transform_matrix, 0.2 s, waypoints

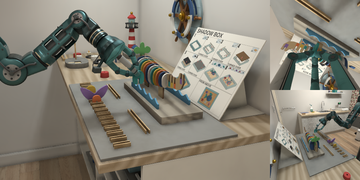R 528 359 156, 48 52 -71, -73 68 0, 1, tips 0 -13 152, 5 3 150, -6 3 150. Base. Camera 970 -478 406, -44 84 -32, 89 47 0
matrix: -0.486 -0.729 0.482 0.528 -0.513 0.684 0.518 0.359 -0.707 0.004 -0.707 0.156; gripper: 0.001; thumb: 0.000 -0.013 0.152; index: 0.005 0.003 0.150; middle: -0.006 0.003 0.150
base: 0.000 0.000 0.000

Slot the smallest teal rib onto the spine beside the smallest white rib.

matrix: -0.484 -0.728 0.486 0.571 -0.512 0.686 0.517 0.384 -0.710 0.002 -0.704 0.180; gripper: 0.020; thumb: 0.000 0.012 0.137; index: -0.017 -0.013 0.131; middle: 0.019 -0.011 0.129
